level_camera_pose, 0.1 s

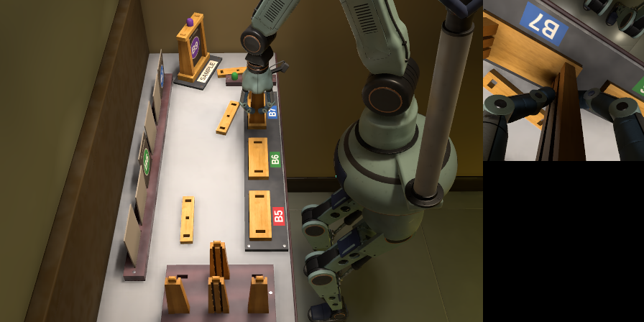R 38 1007 1094, 0 100 1, 0 1 -100, 16, tips 0 -18 147, 11 10 145, -12 10 145. Base. Camera 1095, 0 75 66, 100 1 0
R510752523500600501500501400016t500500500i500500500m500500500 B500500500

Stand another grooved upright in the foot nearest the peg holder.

R510753523500600501500501400002t500507497i498496498m502496499
